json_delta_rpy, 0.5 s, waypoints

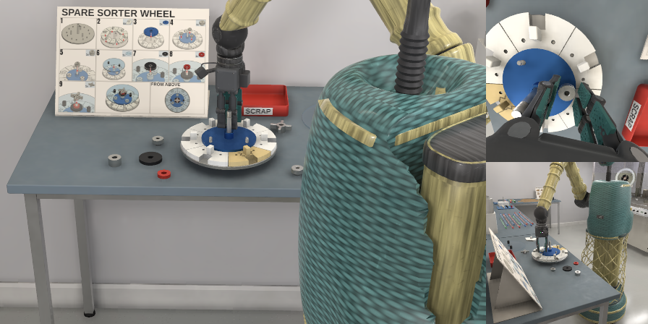R 774 -191 77, -1 0 -100, 63 -78 -1, 34. Base. Camera -723 932 958, 69 -54 -47, -61 -79 2

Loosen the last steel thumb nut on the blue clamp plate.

{"arm": {"position": {"x": 0.5, "y": 0.7, "z": -0.1}, "rotation": {"roll": -0.3, "pitch": -0.7, "yaw": -18.8}, "grip": 0.00}, "base": {"forward": -0.1, "left": 0.0, "turn_left": 0.0}}
